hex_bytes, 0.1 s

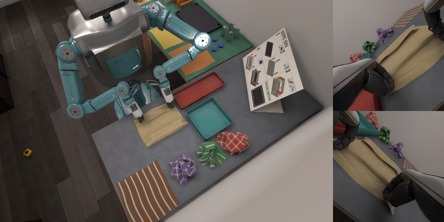R -208 1008 450, 1 100 -2, 50 -3 -87, 0, tips 15 46 121, 21 54 124, 4 53 123. L -36 1008 539, 1 100 -2, -50 3 86, 0, tips 16 -43 122, 21 -54 124, 4 -58 124. Base. Camera 1781, -4 90 44, 100 5 0

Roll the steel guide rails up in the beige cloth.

800800800800800800FFC8008008008008008008008008008007F2800800800800FFF8027F17F28008147F28008097F3800800800
